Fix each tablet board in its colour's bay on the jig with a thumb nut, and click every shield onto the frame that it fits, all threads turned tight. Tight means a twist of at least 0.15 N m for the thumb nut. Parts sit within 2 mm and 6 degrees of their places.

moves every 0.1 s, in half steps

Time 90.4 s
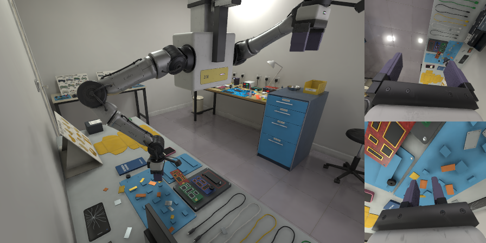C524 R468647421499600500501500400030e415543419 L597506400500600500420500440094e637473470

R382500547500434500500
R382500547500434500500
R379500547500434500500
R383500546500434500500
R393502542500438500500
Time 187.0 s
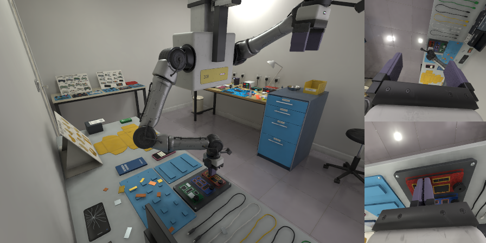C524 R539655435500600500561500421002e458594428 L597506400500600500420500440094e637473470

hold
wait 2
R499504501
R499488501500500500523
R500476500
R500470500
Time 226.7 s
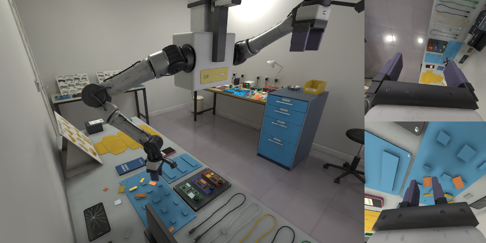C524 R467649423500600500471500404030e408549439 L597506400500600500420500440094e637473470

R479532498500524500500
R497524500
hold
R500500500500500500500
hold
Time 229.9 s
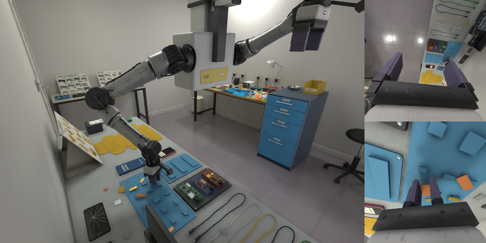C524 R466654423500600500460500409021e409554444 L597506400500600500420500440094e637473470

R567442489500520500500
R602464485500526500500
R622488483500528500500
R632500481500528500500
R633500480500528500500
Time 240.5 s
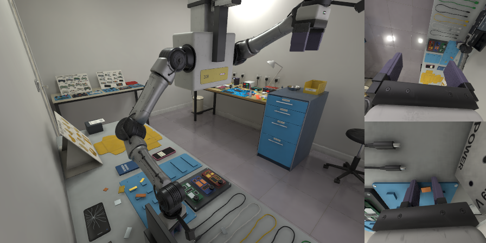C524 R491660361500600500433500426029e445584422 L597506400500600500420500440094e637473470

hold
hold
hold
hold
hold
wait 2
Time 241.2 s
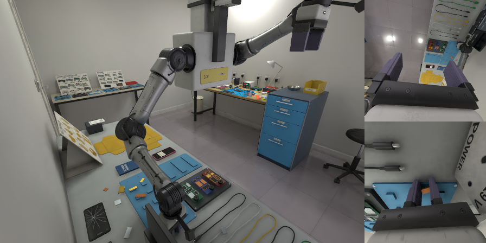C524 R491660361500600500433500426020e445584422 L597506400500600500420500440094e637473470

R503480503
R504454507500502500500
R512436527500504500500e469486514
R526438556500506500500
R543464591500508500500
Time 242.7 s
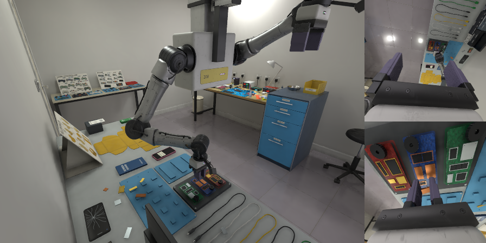C524 R522649424500600500421500438020e445595451 L597506400500600500420500440094e637473470

R510532519
R501524504500502500500
hold
hold
hold
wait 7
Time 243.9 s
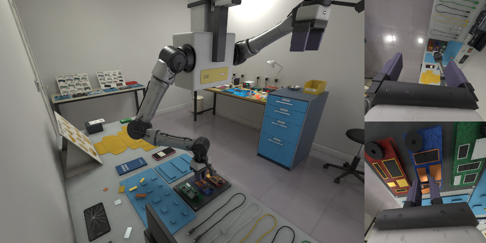C524 R522653425500600500420500439020e446596454 L597506400500600500420500440094e637473470

hold
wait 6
R500506500501498499500
R499510501504498499500
R499512501
R500508500501500499510
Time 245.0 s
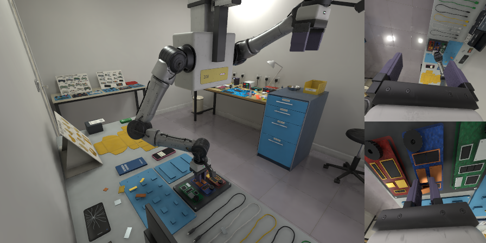C524 R522655425500600502421501439020e446596454 L597506400500600500420500440094e637473470

R501504501500500500505
R500502500500500500500
hold
hold
hold
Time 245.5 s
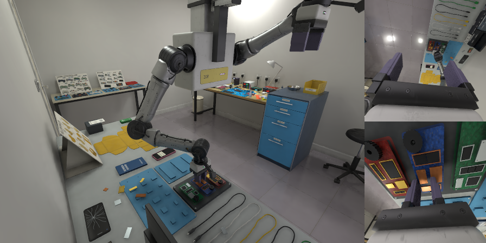C524 R522655425501600502421502439025e446596454 L597506400500600500420500440094e637473470

hold
hold
hold
hold
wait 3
R500496500
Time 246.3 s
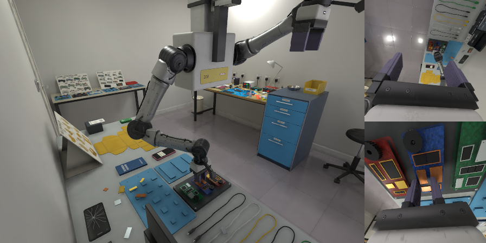C524 R522655425501600502421502439025e446596454 L597506400500600500420500440094e637473470

R500490500500500500481
hold
hold
hold
hold
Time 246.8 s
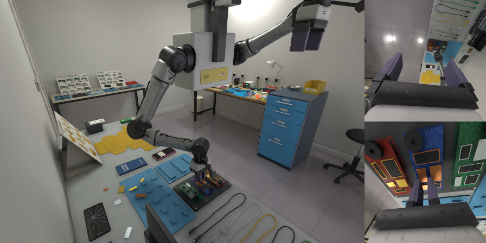C524 R522654425501600502421502439009e446596454 L597506400500600500420500440094e637473470

hold
hold
hold
R500500503
R493500510499500501500
R487500515497500503500
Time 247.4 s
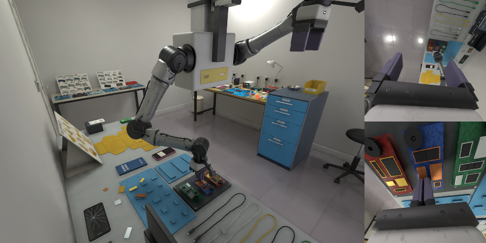C524 R521654426500600501421501439002e446596454 L598506400500600500420500440094e637473470

R488504514
R496508507
R500510500
R501510499
R500510500
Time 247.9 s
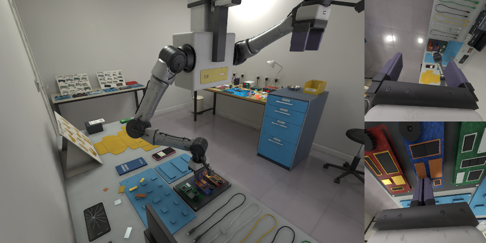C524 R520655428500600500421500439002e445596456 L597506400500600500420500440094e637473470

R500512500
hold
R500512500
hold
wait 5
R499488499499494499500
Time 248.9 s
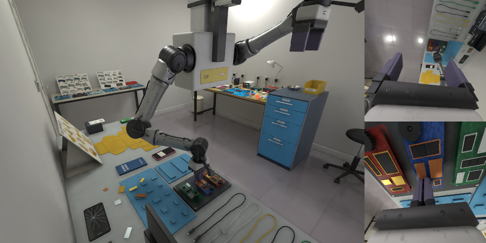C524 R520655428499600501421500439002e445596455 L597506400500600500420500440094e637473470

R492466497497484500528
R458458485496472501500
R417466471496462504500
R389480462496458504500
R379492461496458504500
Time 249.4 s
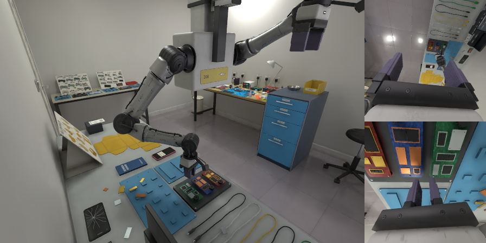C524 R505647423497600497440496420024e430584447 L597506400500600500420500440094e637473470

R378500462497460506500
R376500461498460507500
R376500458498460507500
R378500459497458506500
R376500461497458506500
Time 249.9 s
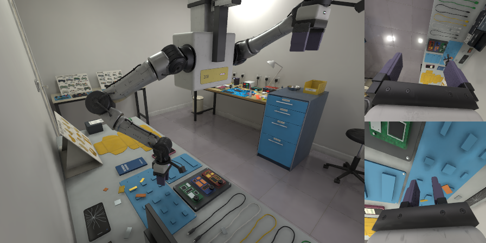C524 R473647412494600492473491404030e412553432 L597506400500600500420500440094e637473470

R378500462498460507500
R386502462500462508500
R402506467498462507500
R435516479498466507500e510472471
R470524492500474506500
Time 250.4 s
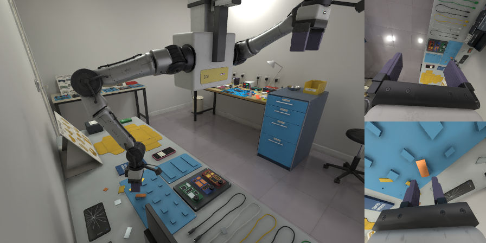C524 R446649404491599489508489401030e412532418 L597506400500600500420500440094e637473470

R496518499500486503500
hold
R499500499
hold
hold
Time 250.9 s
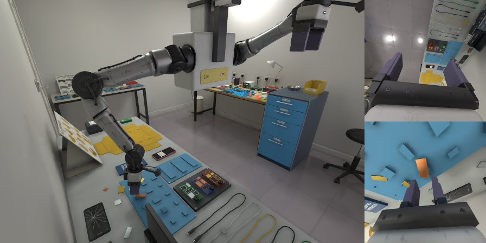C524 R446651404490599488515489402030e412534419 L597506400500600500420500440094e637473470

hold
hold
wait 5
R501510499491500505500
R503520497486500511500
R504526501484500512500
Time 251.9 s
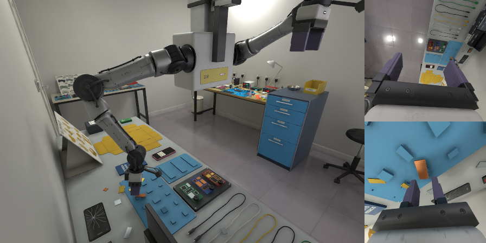C524 R446653403487598483515485402030e411539423 L597506400500600500420500440094e637473470

R503522500487500510500
R500518497491502505500
R499516496
R497510497
R499504499
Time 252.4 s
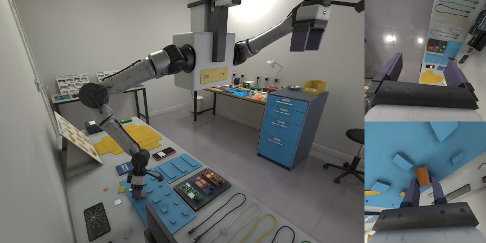C524 R446658403482596477515479403030e411546429 L597506400500600500420500440094e637473470

hold
R500500500500500500481
hold
hold
hold
hold
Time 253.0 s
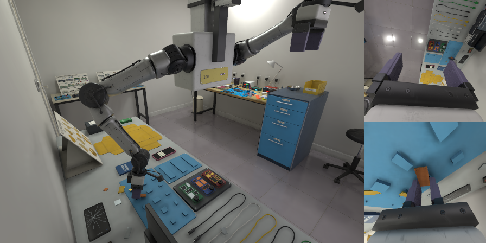C524 R446658403482596477515479403022e411546429 L597506400500600500420500440094e637473470

hold
hold
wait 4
R500476500500496500500
R507454502503492500500
R540446501507486502500
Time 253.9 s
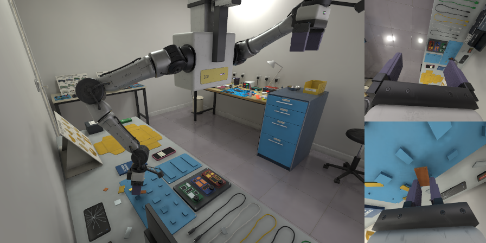C524 R447652403483596477519481404021e410541426 L597506400500600500420500440094e637473470

R579456504510482502500
R613476511511482500500
R626492512510482499500
R631500513510480499500
R633502511510480499500
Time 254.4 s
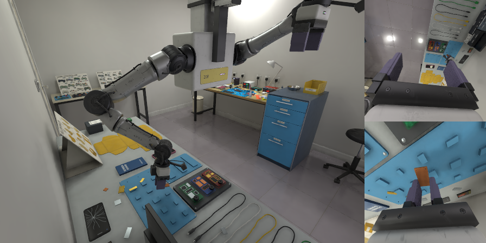C524 R477647406486598484535490407021e416554426 L597506400500600500420500440094e637473470

R634502510510480499500
R634500510510480499500
R633500511510480499500
R629502510509482497500
R617502509509482497500
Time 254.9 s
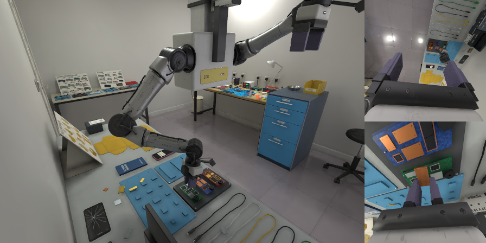C524 R512647408489599490551497414021e436580426 L597506400500600500420500440094e637473470

R597504509509484497500
R564514506509484497500
R534524504506486497500
R511518503503492497500
hold
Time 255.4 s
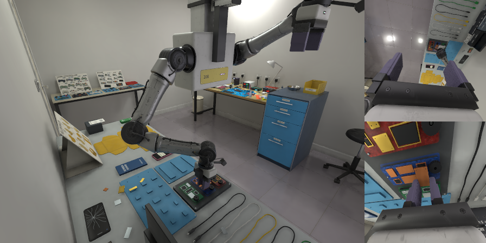C524 R524651410492600494560500420021e449588425 L597506400500600500420500440094e637473470

hold
R499500499
hold
hold
hold
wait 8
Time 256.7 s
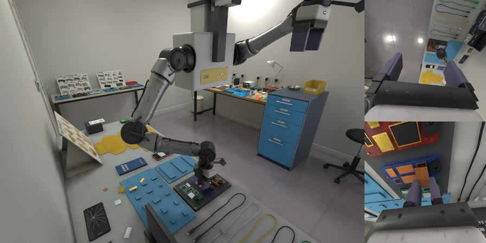C524 R524651409492600494560500420021e448588425 L597506400500600500420500440094e637473470

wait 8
R499506499501498504500
R497510497503498509500
R499514499503498506500
R500516500
R500514500
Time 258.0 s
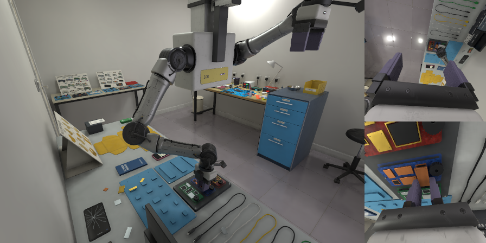C524 R523654409489599496561503421021e450589425 L597506400500600500420500440094e637473470

R500510500500500500510
R500506500500500500506
hold
hold
hold
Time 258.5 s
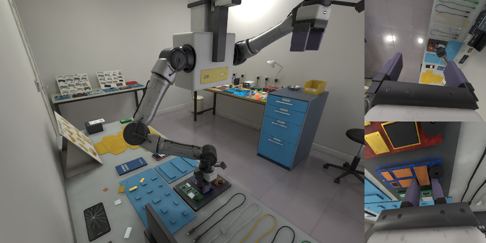C524 R523655409489599496561503421027e451589425 L597506400500600500420500440094e637473470

hold
hold
hold
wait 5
R500494500
R500488500500500500479
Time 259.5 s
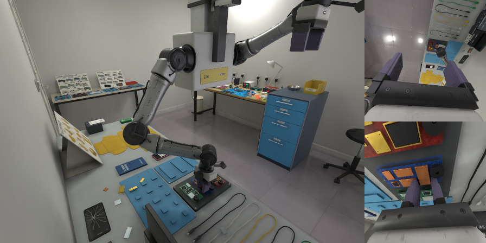C524 R523654409489599496561504421027e450589425 L597506400500600500420500440094e637473470

R500490500
R499496499
hold
hold
hold
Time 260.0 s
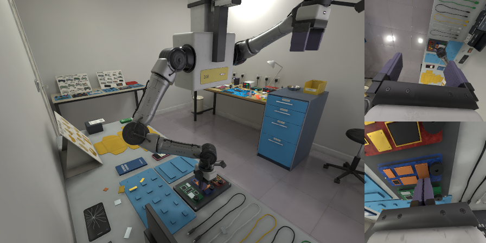C524 R523653409489599496561504421002e450588425 L597506400500600500420500440094e637473470

R501500501
R510502507503500494500
R520502515506502486500
R521502516506502483500
R517504514506500486500
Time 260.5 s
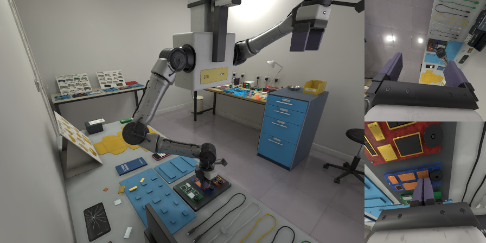C524 R527654412497600499561501421002e449589426 L597506400500600500420500440094e637473470

R511506509e501506513
R506508503
R501510501
R499510499
R499510499
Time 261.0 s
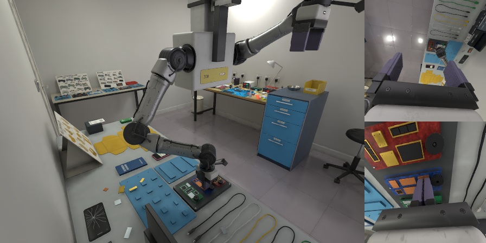C524 R528655412500600500561501421002e450590428 L597506400500600500420500440094e637473470

R499512499
hold
hold
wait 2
R499490499500496500500
R492470500500492500519
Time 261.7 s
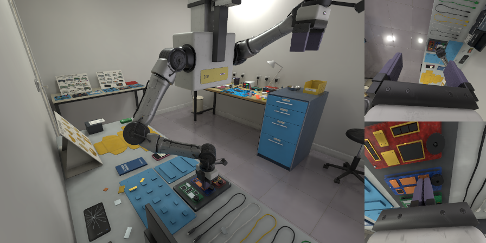C524 R528654413500600501563501422002e450590427 L598506400500600500420500440094e637473470

R463458508500486500500
R429462518500480500500
R402478528500478500500
R389492529500478500500
R385500530500478500500
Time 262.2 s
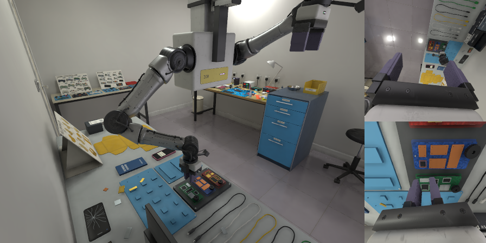C524 R506647418500600500576500434021e432575425 L597506400500600500420500440094e637473470

R383500532500478500500
R385500533500480500500
R383500532500480500500
R385500530500478500500
R385500530500478500500
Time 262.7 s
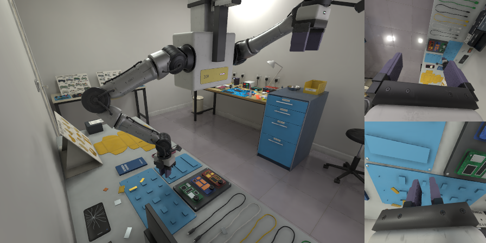C524 R476647426500600500587500450021e416549422 L597506400500600500420500440094e637473470

R386500532500480500500
R386502532500480500500
R395506529500478500500
R410512525500478500500
R446524516501482501500
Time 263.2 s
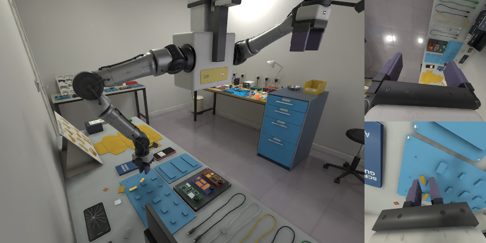C524 R449649434500600500595500468021e413532417 L597506400500600500420500440094e637473470

R480532505501486501500
R499524501
hold
hold
hold
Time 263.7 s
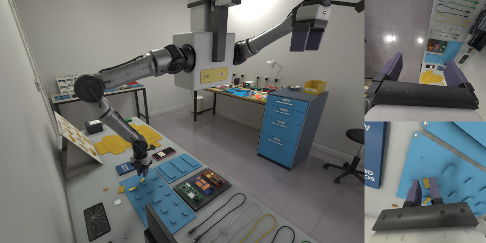C524 R448653434500600500596500472021e412535419 L597506400500600500420500440094e637473470

hold
hold
hold
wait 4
R500518500
R500536500
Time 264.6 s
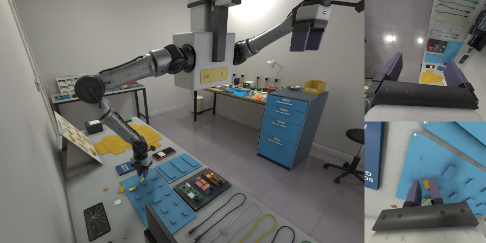C524 R448655434500600500596500472021e412536420 L597506400500600500420500440094e637473470

R500538500
R500526500
R499514499
hold
R500502500
R500502500500500500485
hold
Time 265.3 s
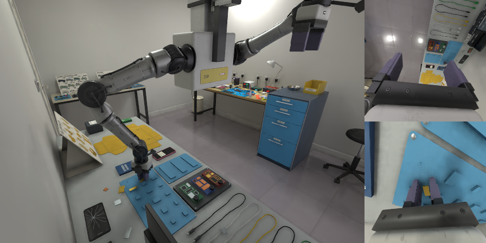C524 R448660434500600500596500472021e412541423 L597506400500600500420500440094e637473470

hold
hold
R499502501500500500500
hold
hold
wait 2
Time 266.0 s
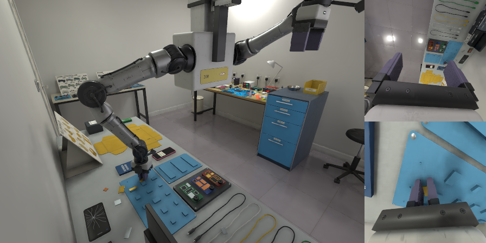C524 R448660434500600500596500472012e412541423 L597506400500600500420500440094e637473470

R501480501500502500500
R504458501500506500500
R523440500500512500500
R549438502500518500500
R585458507500520500500
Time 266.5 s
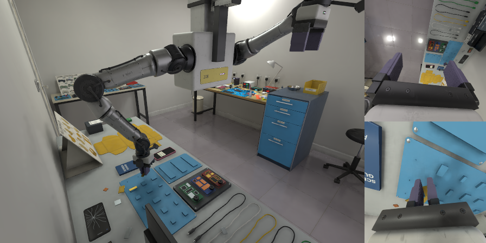C524 R453649434500600500593500464012e413534418 L597506400500600500420500440094e637473470

R609484509500520500500
R621500511501520499500
R624502511501520499500e513604551
R623500510500520500500
R621500511500520500500
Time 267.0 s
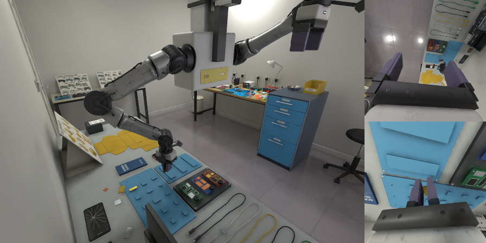C524 R483647437500600500585500448012e416556428 L597506400500600500420500440094e637472470

R621502508499520499500
R621500508499520499500
R620500509500520500500
R621500511500520500500
R619500508500520500500
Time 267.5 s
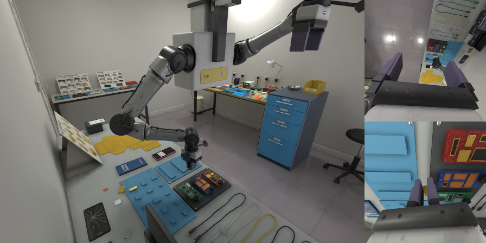C524 R515647439500600500575500433012e435584438 L597506400500600500420500440094e637472470

R612502509500520500500
R590508507500518500500
R569514506500516500500
R538524502497514500500e541528525
R516530502500512500500
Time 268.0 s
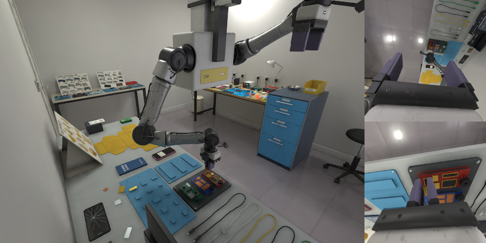C524 R536650440500600500563500423012e455598444 L598506400500600500420500440094e637473470

R501522501500508500500
hold
hold
hold
hold
hold
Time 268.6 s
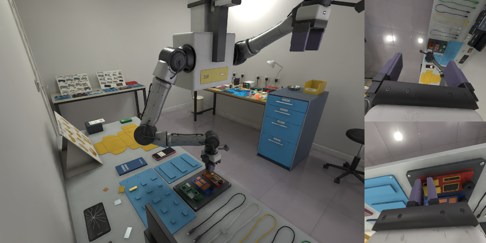C524 R536653441500600500560500420012e455599446 L597506400500600500420500440094e637473470

hold
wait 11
R497506500494498497500
R497510500492496494500
R496512501
R500510500499498499510
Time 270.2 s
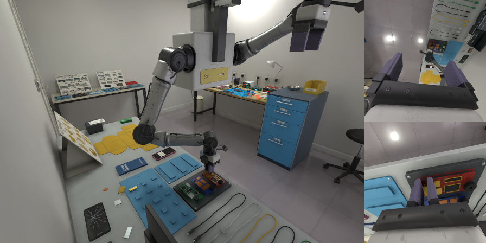C524 R536655441502600496562495422012e454599446 L597506400500600500420500440094e637473470

R501506499500500500506
hold
hold
hold
hold
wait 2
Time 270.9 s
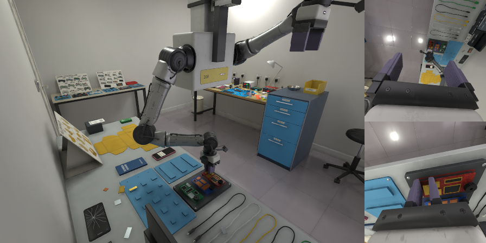C524 R536655441502600496562495422018e454599446 L597506400500600500420500440094e637473470

hold
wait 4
R500492500
R500486500500500500488
R500490500
hold
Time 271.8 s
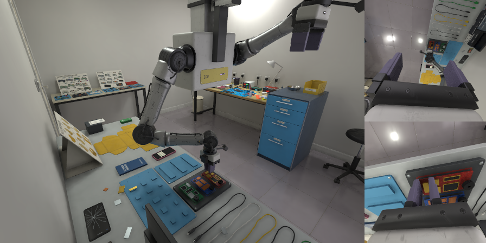C524 R536654441502600496562495422018e454599446 L597506400500600500420500440094e637473470

hold
hold
hold
hold
R493500496501500501500
